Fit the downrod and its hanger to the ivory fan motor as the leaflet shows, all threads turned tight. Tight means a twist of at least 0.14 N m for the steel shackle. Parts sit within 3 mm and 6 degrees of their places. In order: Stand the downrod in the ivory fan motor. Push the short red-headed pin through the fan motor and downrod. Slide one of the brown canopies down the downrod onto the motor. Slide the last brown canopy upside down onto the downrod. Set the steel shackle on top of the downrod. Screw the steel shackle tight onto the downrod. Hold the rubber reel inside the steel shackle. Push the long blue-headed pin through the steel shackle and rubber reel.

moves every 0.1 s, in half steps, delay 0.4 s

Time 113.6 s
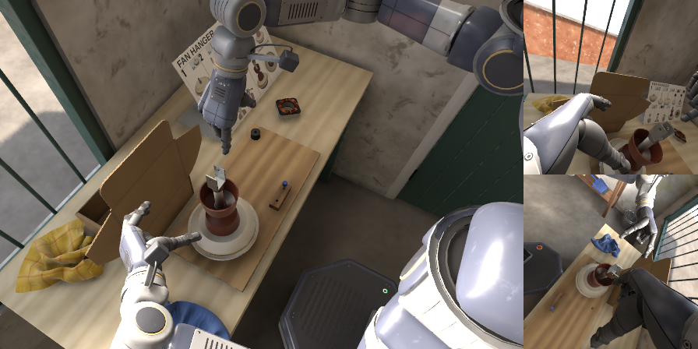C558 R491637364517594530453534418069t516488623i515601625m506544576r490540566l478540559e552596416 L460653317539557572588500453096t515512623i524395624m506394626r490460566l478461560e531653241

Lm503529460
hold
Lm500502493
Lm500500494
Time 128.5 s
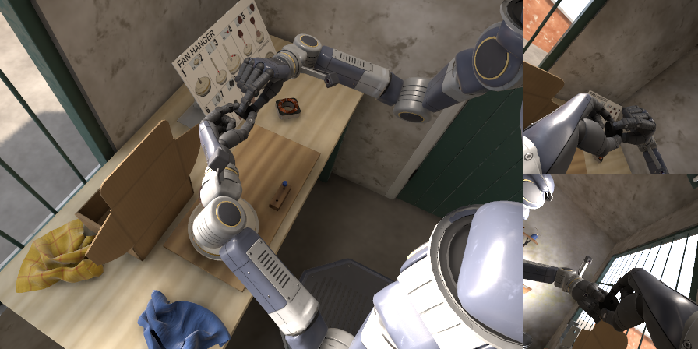C558 R495627367445541427476409467010t515530624i516564625m506545563r490543556l478542551e599652401 L493627365559506581581500441011t515472624i515436625m506456574r490460566l479461560e534659258

hold
Rt501509498i501491498
Rt500503499i500497499
Rt500499500i500501500
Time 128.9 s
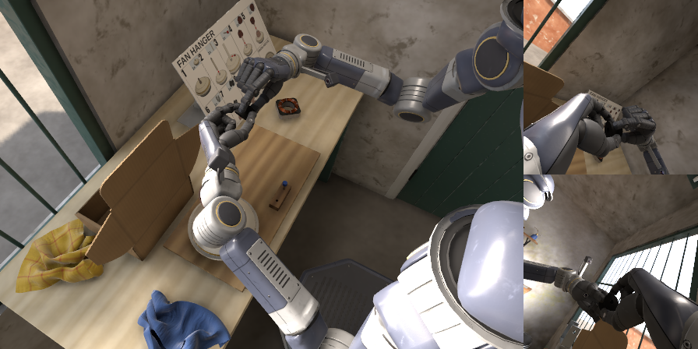C558 R495627367445541427476409467010t515530624i516564625m506545563r490543556l478542551e599652401 L493627365559506581581500441010t515471624i516436625m506456570r490460562l479460556e534659258

Rt500498500i500502500
Rt500497500i500503500
R502498499t500496500i500504500
Rt500489500i500510500m500499505r500498504l500499502
R503498501t500491500i500508500m500498507r500499504l500498505 Lt501492498i501509497m500500498r500499498l500500499
R507498503t500494500m500498507r500498507l500499504 Lt500494499i500506498m500500497l500499498
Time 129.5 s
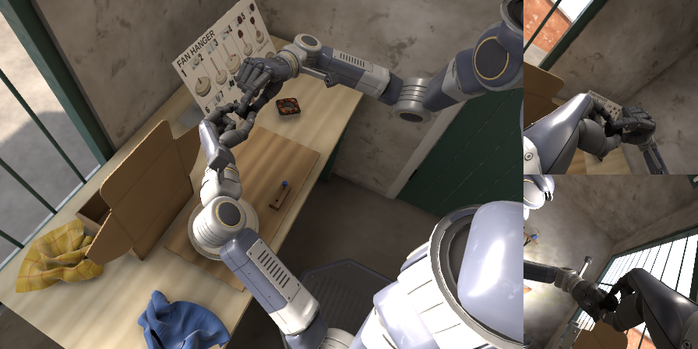C558 R495627367445541427476409467012t515528624i515566625m506545563r490543556l478542551e599652401 L493627365559506581581500441010t515471624i516436625m507456568r490459561l478460555e534659258

R517492517m500500506 Lt500495499i500505499r500499498
R530490533506498501500m500501504r500500503l501500502
R541508542518496502500m500501503r500500502 Lt501494499
R548536545528494502500r500500502l500500502e524486524
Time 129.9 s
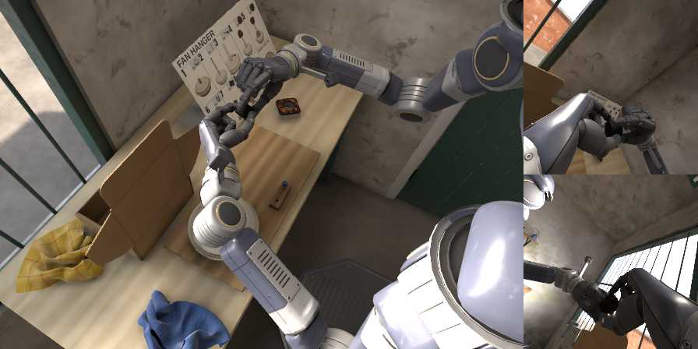C558 R495627367446541427476409467025t515519624i515575625m506543567r490541559l478540554e599652401 L493627365559506581581500441010t515471624i516436625m507456568r490459561l478460555e534659258

R547564536539490504500l500500502
R543584524548488503500r500500502 L499500496497500499500
R539592517551488503500 L492506481491498504500
R538594513551488503500l500499501e523492508 L482510464482494510500
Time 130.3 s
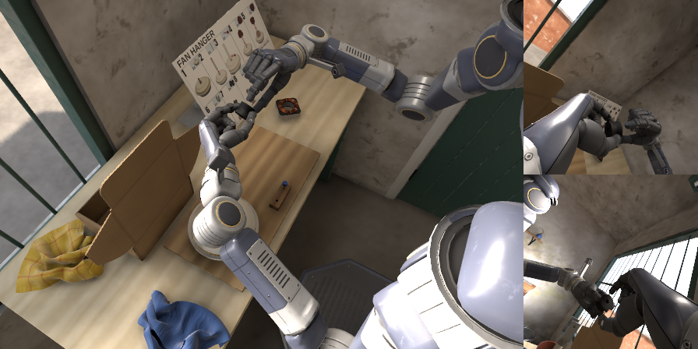C558 R501628374446545429477411461028t515517624i515576625m506543573r490541564l479540557e601651402 L493627365559506581581500441010t515471624i515436625m507456565r490458559l478459553e534659258

R536594507551488503500e525494505 L476512456476492514500
R535596498551488503500e523502494 L474514452474494515500t500494499i501507498
R531598488551488503500l501500500 L472516453474494515500t500495499i501506498m500500501
R526596482551488503500 L472516453473492514500e477484470
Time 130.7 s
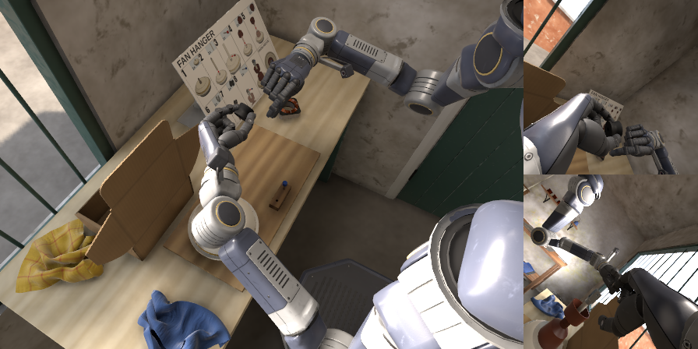C558 R510645381449565443483428433028t515517624i515576625m506543574r490541566l478540559e607650405 L492628364558510581581499442010t515471624i515436626m507456565r490458559l478459553e534659257

R523598474551488503500 L474518455473492514500
R521598471550488502500e523514467 L478520457478494513500
R517592476540490501500e518512470 L484520467485496510500
R513582484528494502500e515512473 L490522478492498506500
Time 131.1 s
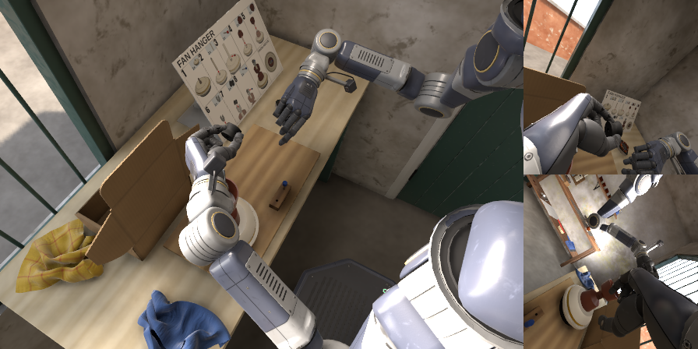C558 R518668382451581467492459409028t515517624i515576625m506543574r490541566l478539560e613651402 L486632354551531580585498447010t515472624i515436625m507456566r490458559l478459553e531657253

R509566492516496501500 L494524487
R505550497 L497522492
R503526498502500499500 L499512496
R503506498
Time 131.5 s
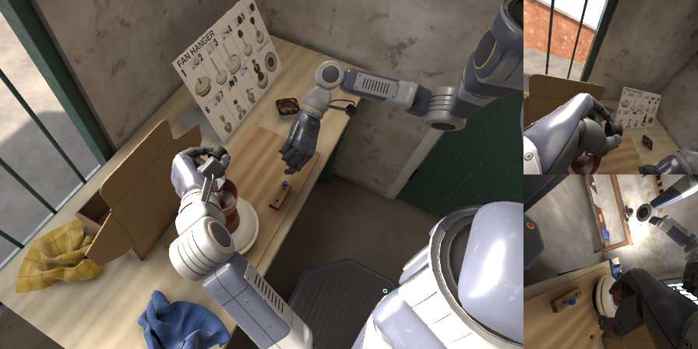C558 R522692377450587495502495400028t515517624i515576625m506543574r490541566l479539559e618655393 L480638345543549576587497452010t515472624i515436625m507456566r490458559l478459553e530655248

hold
hold
hold
Rt500504500i500497500 L501504497498500501500
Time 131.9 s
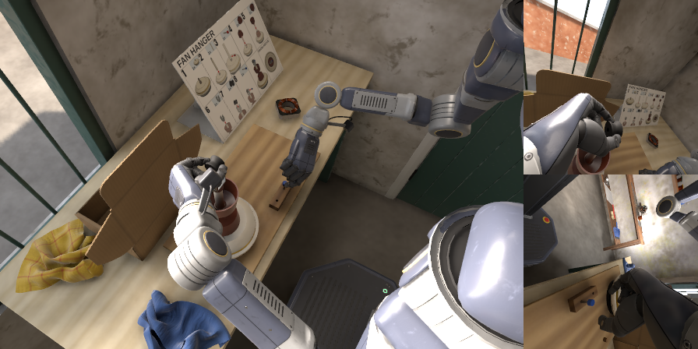C558 R523701376450587498503500400028t515517624i515576625m506543574r490541566l479539559e619656391 L479642343543549575588497452010t515472624i515436625m507456566r490458559l478459553e532656248

R500502500t500505500i500496500 L501508497
R500514500i500496500 L501510497
R502526499t500504500i500496500 L502510499
R503532501t500503500i500496500 L502512499
R503530501t500503500i500496500 L502512499
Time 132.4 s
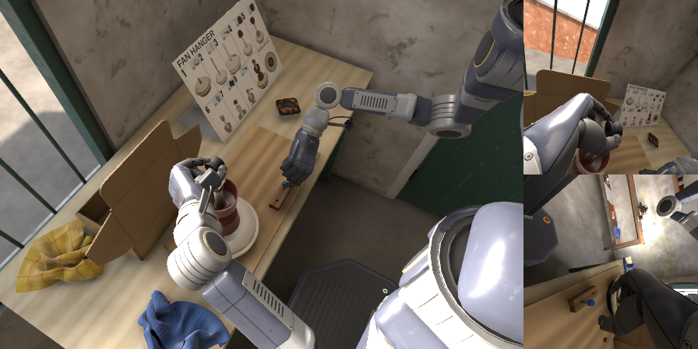C558 R523701376450587499503500400027t515518624i515576625m506543574r490541566l479539559e619656391 L479642343543550575588497452010t515472624i515436625m507456566r490458559l478459553e532656248

R502528499499502503500t500503500i500496500 L502514499
R502524499t500504500i500496500 L502518499
R502514499500500500500i500496500 L502520499
Rt500504500i500496500 L502518499
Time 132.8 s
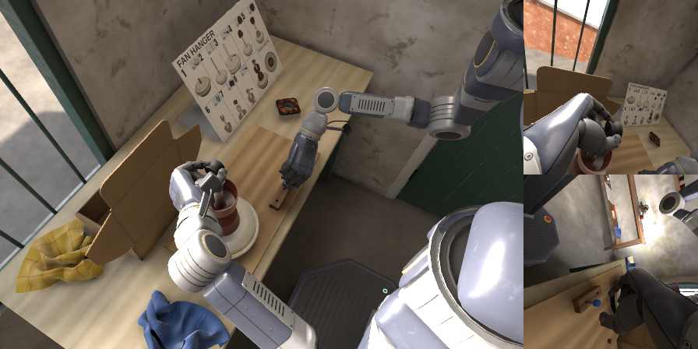C558 R523707377450587499503500400018t515524624i515570625m506543574r490541566l479539559e618656390 L479645343543550575587497452010t515472624i515436625m507456566r490458559l478459553e535657249

Rt500504500i500496500 L503510501
Rt500504500i500496500
Rt500504500i500496500 L502500499
Rt499504500i500496500
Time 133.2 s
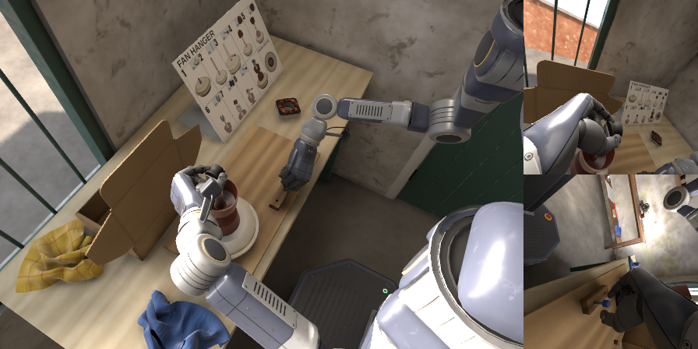C558 R522711377450586499502500400013t515527624i515566625m506543574r490541566l479539559e618657389 L479649343543550575588497452010t515472624i515436625m507456566r490458559l478459553e537658251

Rt499504500i500495500
Rt500502500i500497500
Rt501504499i501496499r500500499
Rt501509497i501491497m500500497r500500497l500500498
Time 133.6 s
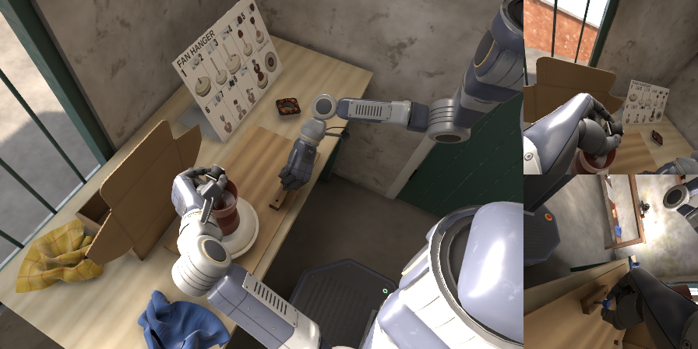C558 R522711377450586499502500400006t515532624i516561625m506543574r490541566l479539559e618657389 L479650343543550575588497452010t515472624i515436625m507456566r490458559l478459553e538659251

Rt501513496i502488495
Rt501512496m500500497r500500497l501500497
R502496499t501513496i502487495m500500497r500500497
R502476499m500500497r500500497l501501498
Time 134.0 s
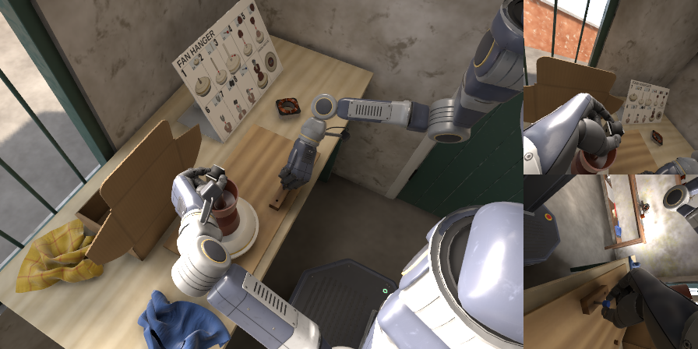C558 R522711377450586499502500400003t515533625i516559626m506543574r490541566l479539559e618657389 L479650343543550575588497452010t515472624i515436625m507456566r490458559l478459553e538659251

R502452499499502498500i502487496m500500497r500500497l500500498
R497438499493508493500
R492432498485518489500m500500497r500500497l500500498
R484440499476526483500
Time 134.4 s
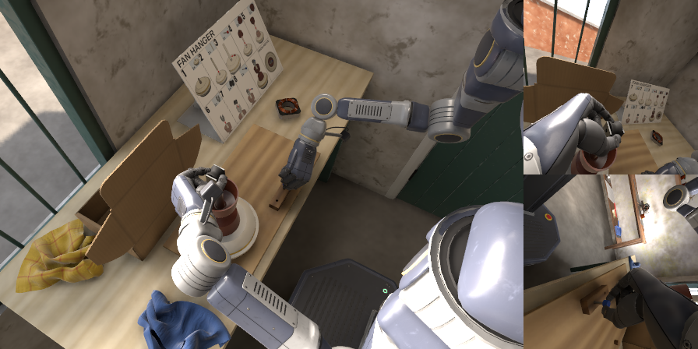C558 R522711377450586499502500400001t515534624i516558625m507544570r490540563l479539556e618657389 L479650343543550575588497452010t515472624i515436625m507456566r490458559l478459553e538659251

R480452499469532480500
R479456498468536478500m500500497r500501498l500501498
R479456498470536477500
R480458499470536477500
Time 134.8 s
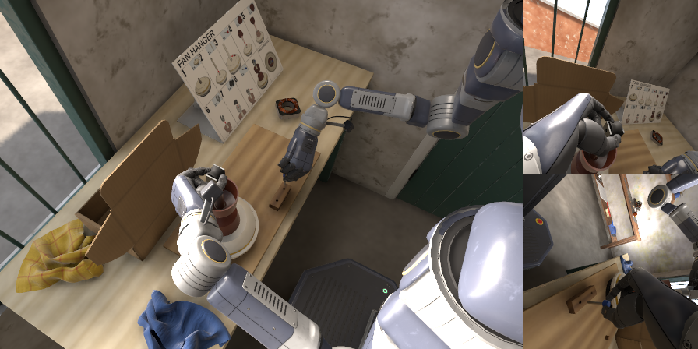C558 R521697376455589496492492401002t515534624i516558625m507544566r490540559l479540554e616656392 L479650343543550575588497452010t515472624i515436625m507456566r490458559l478459553e538659251

R480458499467536477500m500501499r499501499l500501499e488496511
R480458499467536477500e490496510
R478458500468536478500e492498506
R480458499468536478500t502513496r500502499
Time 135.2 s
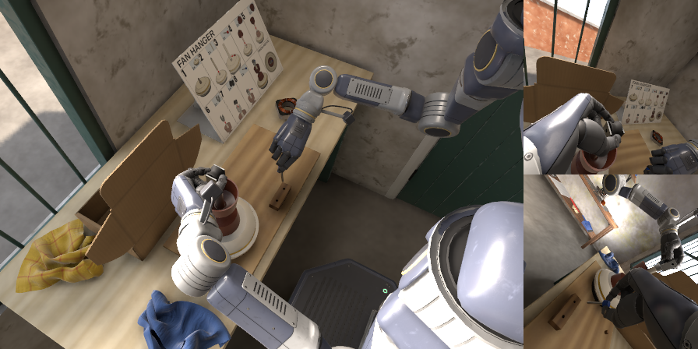C558 R517688376467593486467475409002t515534624i516558625m507544564r491541557l479540552e613656393 L479650343543550575588497452010t515472624i515436625m507456566r490458559l478459553e538659251

R481458501470538477500
R482458498470536477500 Lt499494498i501505499
R482460498467536477500
R481460501467536477500
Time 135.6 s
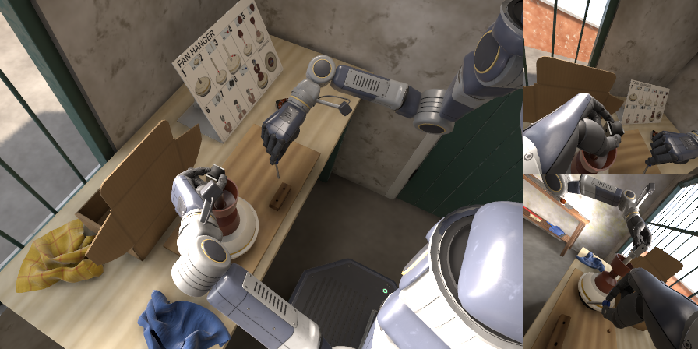C558 R513679375478593470439463430002t515534624i516558625m507545563r490542556l478541551e610655395 L479650343543550575588497452010t515472624i515436625m507456566r490458559l478459553e538659251

R483460500470536477500
R483460500470536477500
R482460498467536477500e497498502
R482460498467536477500e496498505
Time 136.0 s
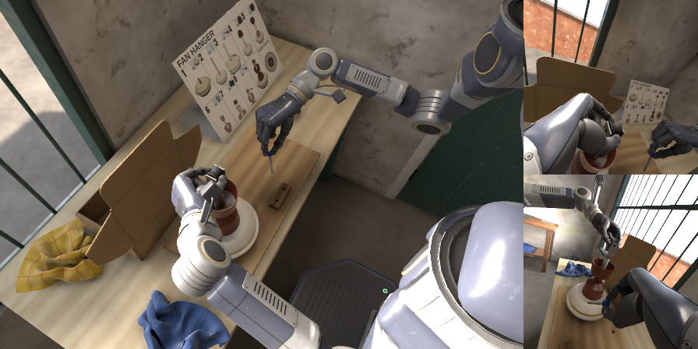C558 R508670375483587453417462459002t515534624i516558625m507545563r490543556l478541551e609656394 L479650343543550575588497452010t514471624i515436625m507456566r490458559l478459553e538659251

R484460499470536477500
R482462495470536477500 Lt501495499
R480468489467536477500
R476480480467536477500
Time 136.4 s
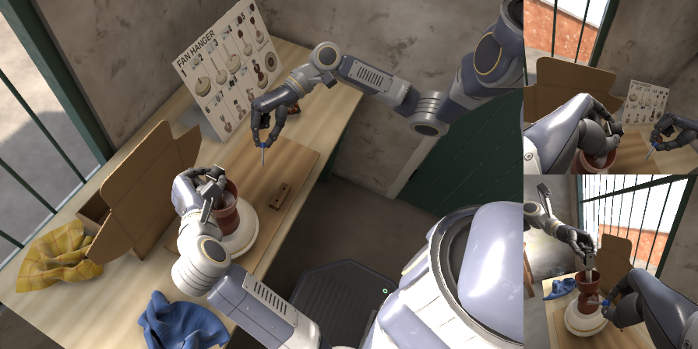C558 R503660374483575436403475496002t515534624i516558625m507545563r490543556l478541551e608656394 L479650343543550575588497452010t514471624i516435625m507456566r490458559l478459553e538658251

R472490471470536477500
R474496467472532481500
R477500467477526484500
R479500466485518489500
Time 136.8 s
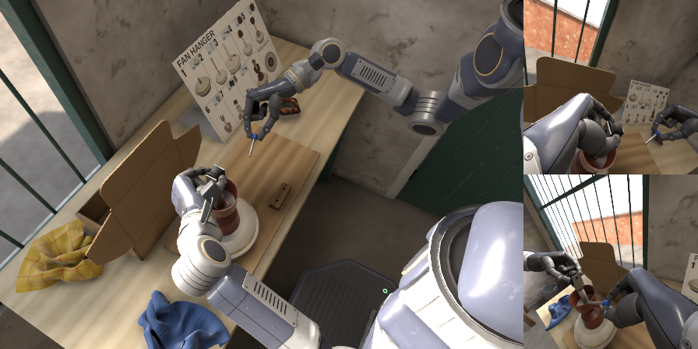C558 R499653373477563426403492523002t515534624i516558625m507545563r490543556l478541551e606656394 L479650343543550575588497452010t514471624i516436625m507456566r490458559l478459553e538659251

R482500467491510494500
R489498481
hold
hold
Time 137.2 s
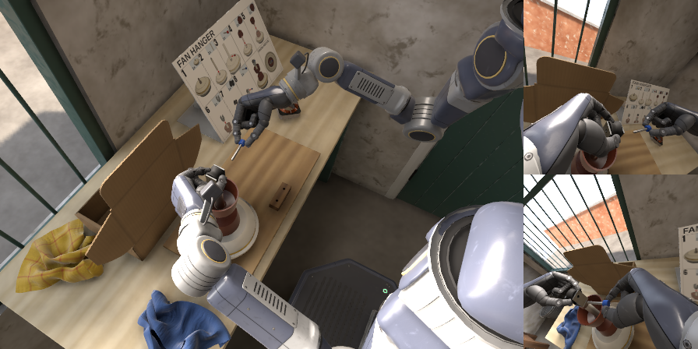C558 R493651366468552421411513545002t515534624i516558625m507545563r490543556l478541551e603658390 L479650343543550575588497452010t514471624i516436625m507456566r490458559l478459553e538659251

R504500499
R503500498
R500498493500502500500 L503498498t502495499
R498498490500504500500 L505498497
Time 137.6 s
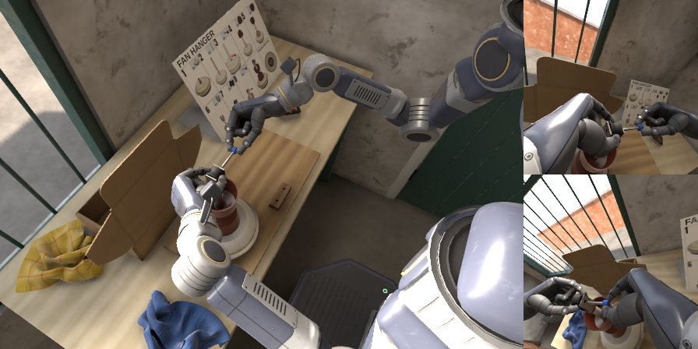C558 R489651362465549420414517548002t515534624i516558625m507545563r490543556l478541551e601658390 L479650343543550575588497452010t514471624i516436625m507456566r490458559l478459553e538659251

R498498490500504500500
R498498490
R496498488e494496512
R495500486e492494513
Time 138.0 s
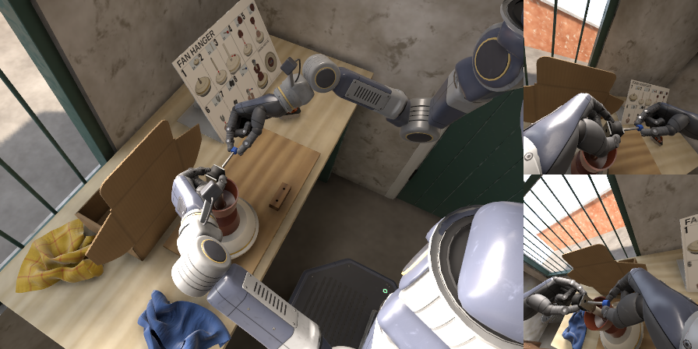C558 R489651362465549420414517548002t515534624i516558625m507545563r490543556l478541551e601658389 L479650343543550575588497452010t515471624i516436625m507456566r490458559l478459553e538659251

R494500485e490496507
R492498481e488496504
R491498480
R490498478
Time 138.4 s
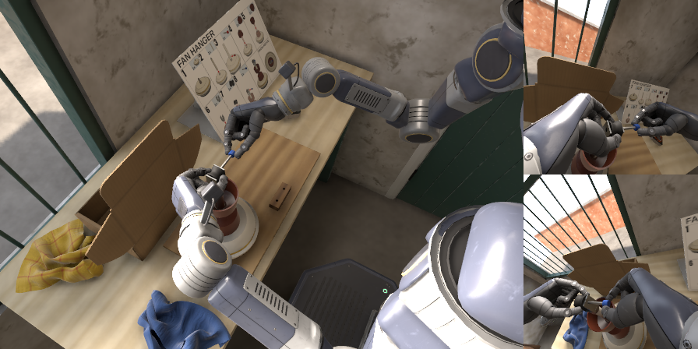C558 R488651359464549421415517550002t515534624i516558625m507545563r490543556l478541551e600657390 L479650343543550575588497452010t516471624i516436625m507456566r490458559l478459553e538659251

R490500478
R491500480
R493500483
R495498486
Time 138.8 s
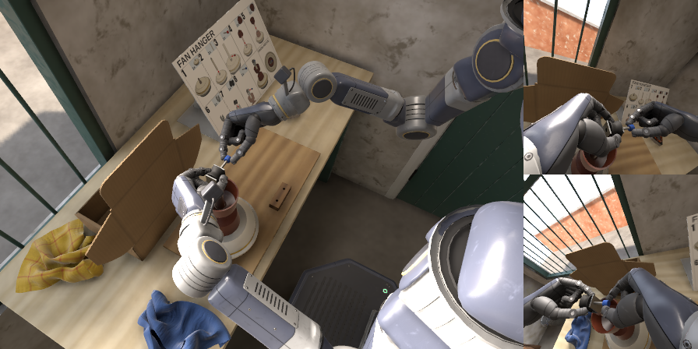C558 R486651355464549421415517550002t515534624i516558625m507545563r490543556l478541551e597657391 L479650343543550575588497452010t516471624i516436625m507456566r490458559l478459553e539659251

hold
R502498496
hold
hold
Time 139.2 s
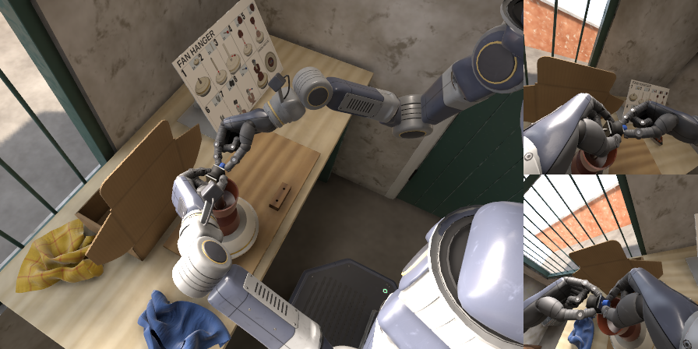C558 R483651351464549421415517550002t515534624i516558625m507545563r490543556l478541551e594656391 L479650343543550575588497452010t516471624i516436625m507456566r490458559l478459553e539659251

Rt501507498i501494498 Lt500497499i500503499
Rt500501500i500500501 Lt500499500i500500501
Rt500498500i500502500 Lt500502500i500498500
Rt500497500i500503500 Lt500503500i500497500
Rt500496500i499503499 Lt500504500i500496499
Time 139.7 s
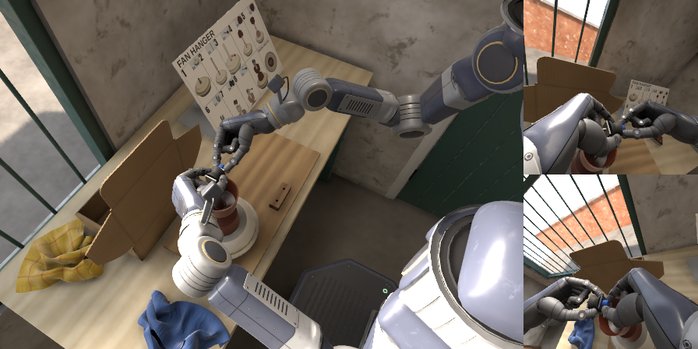C558 R483651350464550421415517550002t516534624i516558625m507545563r490543556l478541551e594656391 L479650343543550575588497452010t516471624i515436625m507456566r490458559l478459553e539659251

Rt500492500i499509500m500500502r500499502l500499501 Lt500508500i500492500m500500502r500500502l500500501
Rt500488500i499517499m500497504r500496504l500498505 Lt500510500i500490500m500500505r500502503l500500502
Ri500513500m500500505r500499505l501498505 Li500492500m500500506r500502504l501502505
Ri500506500m499500506r500499503l501498504 Lm500500505r500502503l501502503
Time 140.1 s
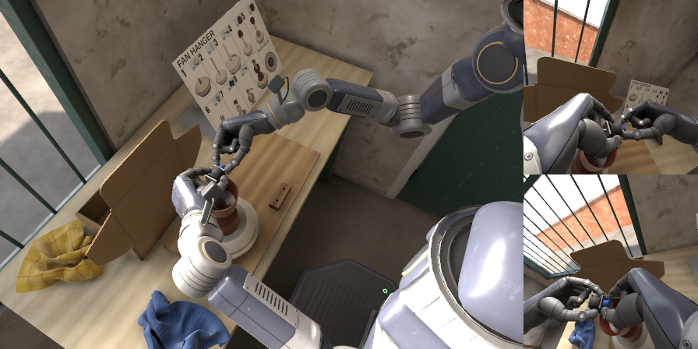C558 R483651350464549421415517550006t515531624i516560626m507545563r490543556l478541551e594656391 L479650343543550575588497452014t515474624i515433625m507456566r490458559l478459553e539659251

Rt500498500m499500506r500501504l501500504 Lr500500502l501501503
Rm500500505 Lr500500502l500500502
Rm500500504r500501503l500500503 Lm500500501r500500502
R510498510r500500502 L499494491r500500502
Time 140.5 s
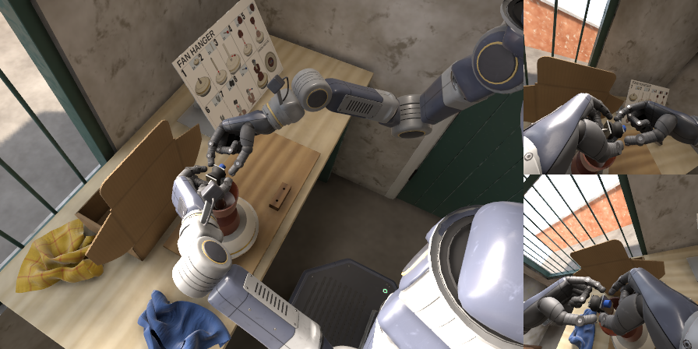C558 R483651350464549421415517550024t515520624i515575625m507544567r490541560l478539555e594656391 L479650343543550575588497452029t515483624i515423625m507456572r490460562l479460557e539659251

R522498531l500500501 L490484478
R538492551r500499501 L483474461
R553484566e541506493 L480470446e478486469
R562476569r500499501 L480468433e482484464
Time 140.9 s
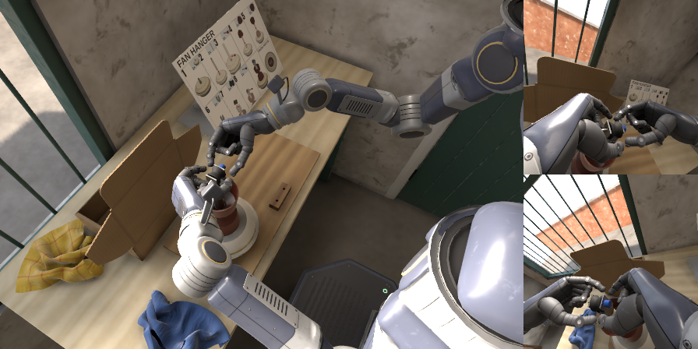C558 R484651351464549421415517550025t515519624i515575625m506544574r490542564l479539559e595657391 L479650342543550575588497452030t515484624i515422625m507456574r490460565l479460559e538659251

R568470562 L481468420
R561470550 L486470420
R548476537 L490476426
R532486524 L493482441
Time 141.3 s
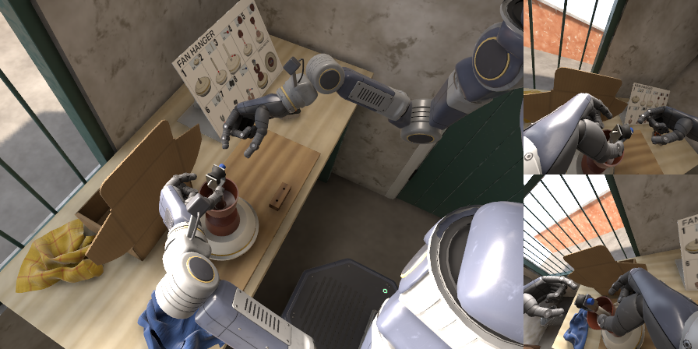C558 R494648364463549421415517550025t515519624i515575625m506544574r490541565l479539560e604658388 L474644331543550575588497452030t515484624i515422625m507456574r490460566l479460559e535656245

R514494510 L495486455
L497490471
L501496487
hold
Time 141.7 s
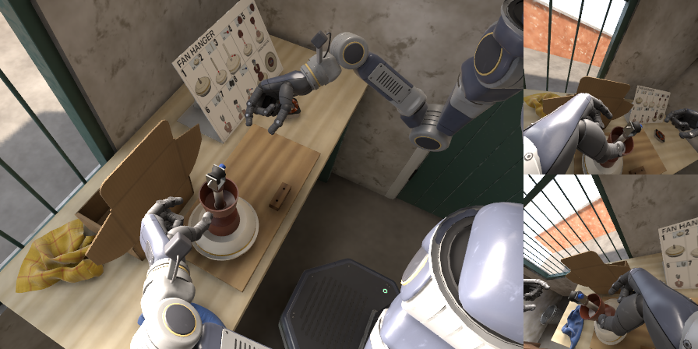C558 R504643373463549421415517550025t515519624i515575625m506544574r490540566l479539560e608659385 L472639316543550575588497452030t515484624i515422625m507456574r490460566l479460559e535654241

hold
hold
hold
R503498501
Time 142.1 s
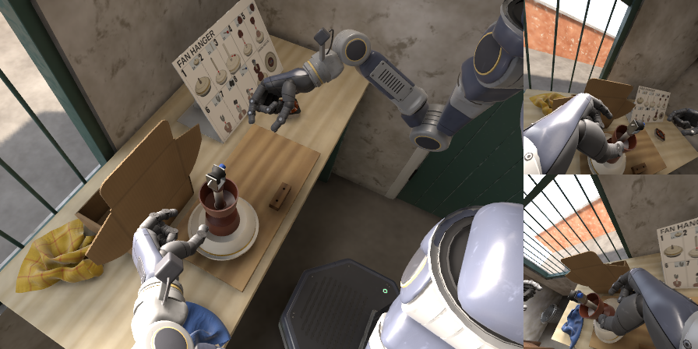C558 R504643373464549421415517550025t515519624i515575625m506544574r490540566l479539560e608659385 L471638311543550575588497452030t515484624i515422625m507456574r490460566l479460559e535653239

hold
L504498502
hold
hold
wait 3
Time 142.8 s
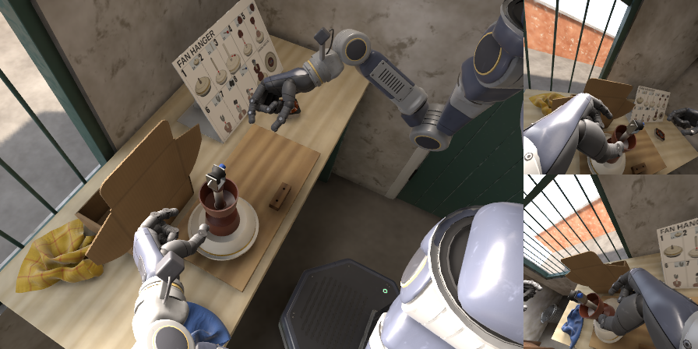C558 R504643373464549421415517550025t515519624i515575625m506544574r490540566l479539560e608659386 L471638312543550575588497452030t515484624i515422625m507456574r490460566l479460559e535653239

hold
hold
hold
hold
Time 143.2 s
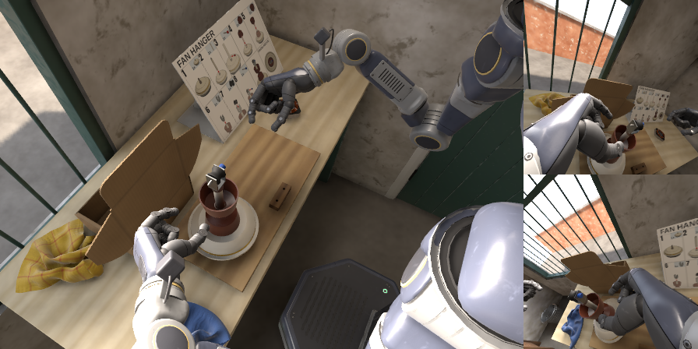C558 R504643373464549421415517550025t515519624i515575625m506544574r490540566l479539560e608659386 L471638312543550575588497452030t515484624i515422625m507456574r490460566l479460559e535653239

hold
hold
hold
hold
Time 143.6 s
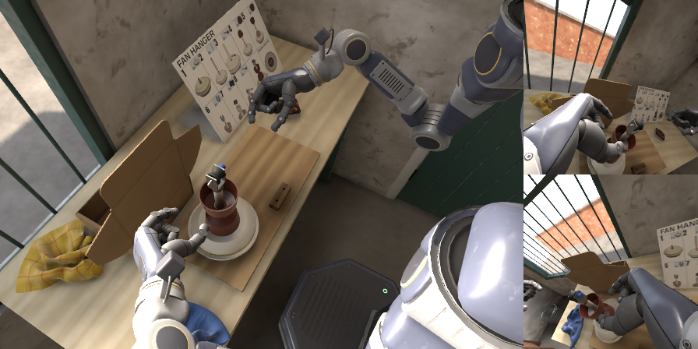C558 R504643373464549421415517550025t515519624i515575625m506544574r490540566l479539560e608659386 L471638312543550575588497452030t515484624i515422625m507456574r490460566l479460559e535653239

done
